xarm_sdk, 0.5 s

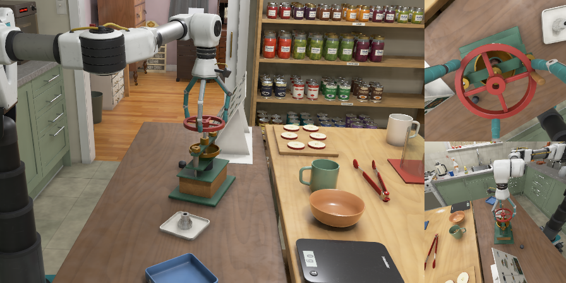R 656 -58 239, 0 0 -100, -96 -28 0, 124, tips 0 -67 199, 59 35 200, -60 36 200. Base. Camera 564 -1395 700, 8 93 -37, 100 -8 3
arm.set_servo_cartesian([656.5, -57.6, 239.0, -180.0, -0.2, -73.9])
arm.set_gripper_position(603)
arm.move_thumb(0.0, -67.2, 199.1)
arm.move_index(59.1, 34.8, 199.8)
arm.move_middle(-59.6, 35.7, 199.7)
base.move(0.0, 0.0, 0.0)

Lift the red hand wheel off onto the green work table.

arm.set_servo_cartesian([568.8, -16.4, 254.0, -180.1, -0.2, -73.9])
arm.set_gripper_position(531)
arm.move_thumb(0.0, -39.9, 198.7)
arm.move_index(25.1, 13.8, 197.8)
arm.move_middle(-24.2, 13.1, 197.6)
base.move(0.1, 0.0, 0.0)
